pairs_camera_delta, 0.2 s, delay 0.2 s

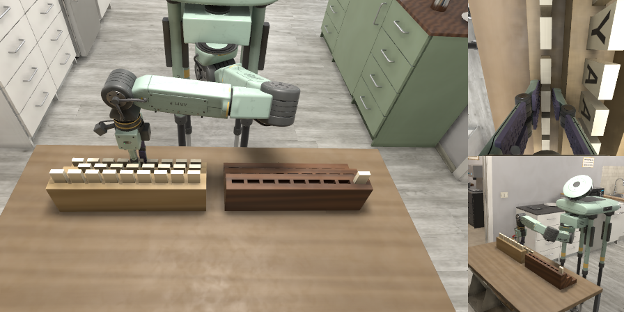R -267 17 884, -7 67 74, 4 74 -67, 18. Base. Camera 742, 7 -67 -74

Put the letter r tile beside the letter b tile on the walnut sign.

rotation rx=+0.1 ry=+0.0 rz=+0.0 grip=-18 | base forward=+0 left=+0 turn_left=+0.0
